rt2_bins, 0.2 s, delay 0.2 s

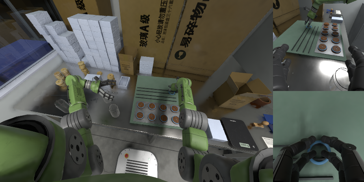R 716 -271 807, 50 0 -87, 0 -100 0, 10, tips 19 -13 146, 18 13 147, -18 13 147, -18 -13 147. L 505 239 978, 15 -90 -40, -99 -17 -1, 126, tips 19 73 146, 18 -73 147, -18 -73 147, -18 73 147. Base. Camera 109 10 1510, 61 8 -79, 13 -99 0

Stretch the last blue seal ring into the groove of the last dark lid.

0 128 128 126 128 128 128 235 128 128 128 128 128 128 128 128 128 128 128 128 128 128 128 128 128 128 0 128 128 128 128 128 128 128 128 128 128 128 128 128 128 128
